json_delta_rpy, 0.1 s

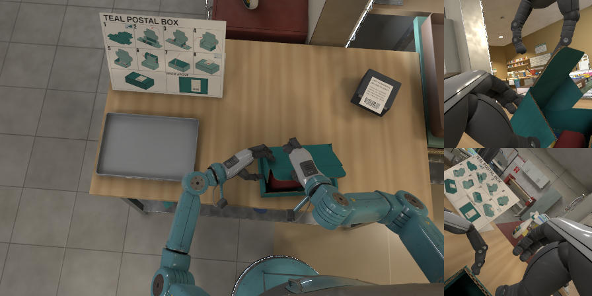R 454 53 237, 34 6 -94, 92 17 34, 51, tips 15 14 124, 21 79 125, 4 80 125. L 471 109 133, -7 -78 -62, -67 50 -55, 50, tips 15 -14 124, 21 -79 125, 4 -79 125. Base. Camera 183 267 1249, 31 -3 -95, -8 -100 0

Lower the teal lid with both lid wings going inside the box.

{"left": {"position": {"x": 3.9, "y": 6.1, "z": -2.6}, "rotation": {"roll": -1.0, "pitch": 2.8, "yaw": 1.8}, "grip": 0.74, "thumb": {"thumb_x": 0.0, "thumb_y": 5.2, "thumb_z": 0.0}, "index": {"index_x": 0.0, "index_y": -8.0, "index_z": 0.0}, "middle": {"middle_x": 0.0, "middle_y": -5.5, "middle_z": 0.0}}}
